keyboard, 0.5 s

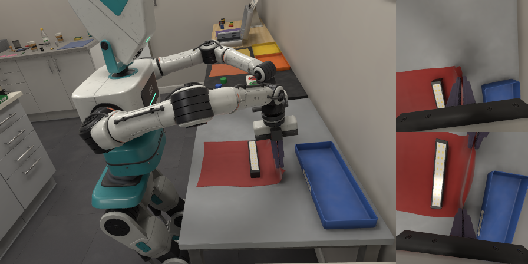R 186 614 753, 10 100 -1, 99 -10 -10, 2. L 208 613 941, 10 100 -1, 99 -10 -10, 6. Base. Camera 672, -8 51 86, 99 15 0

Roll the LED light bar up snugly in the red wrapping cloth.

R> a89 r9 w8 k2 l15 x2 L> a92 r9 w9 k2 l15 x1
